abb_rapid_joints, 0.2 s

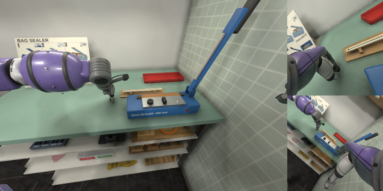R joints 63 145 13 132 -20 48 173, 338 -152 261, 0 -1 -100, 80 60 -1, 96, tips 15 -12 123, 21 106 124, 4 106 125, -13 107 122. L joints 145 69 -111 121 56 -88 98, 521 336 16, 0 0 -100, -71 -70 0, 14, tips 15 -26 124, 15 -66 125, 7 -45 63, -10 -43 56. Torso joints 244. Base. Head 22 37. Camera 214 32 339, 74 30 -61, 37 -93 0
T_ROB_R: MoveAbsJ [63.2,145.2,12.7,132.2,-19.7,48.0,172.6], vmax, fine, tool0;
T_ROB_R: g_MoveTo 96.0;
T_ROB_R: Set_thumb [15.0,-12.0,123.1];
T_ROB_R: Set_index [21.1,105.7,124.2];
T_ROB_R: Set_middle [4.0,106.3,125.3];
T_ROB_R: Set_ring [-12.5,106.7,121.6];
T_ROB_L: MoveAbsJ [145.0,69.2,-110.8,120.7,56.3,-87.6,98.0], vmax, fine, tool0;
T_ROB_L: g_MoveTo 14.4;
T_ROB_L: Set_thumb [15.4,-26.1,124.2];
T_ROB_L: Set_index [15.3,-66.3,124.9];
T_ROB_L: Set_middle [6.7,-44.5,63.1];
T_ROB_L: Set_ring [-10.4,-42.8,55.5];
Set_torso [243.8];
Set_base [0.0,0.0,0.0];
Set_head [21.8,37.3];

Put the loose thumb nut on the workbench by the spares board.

T_ROB_R: Set_thumb [14.9,-12.0,123.1];
T_ROB_L: MoveAbsJ [145.6,69.3,-110.2,120.7,57.1,-88.3,97.4], vmax, fine, tool0;
T_ROB_L: g_MoveTo 22.9;
T_ROB_L: Set_thumb [15.4,-19.9,124.2];
T_ROB_L: Set_index [15.3,-72.5,124.9];
T_ROB_L: Set_middle [6.8,-44.0,68.6];
T_ROB_L: Set_ring [-10.4,-41.3,60.0];
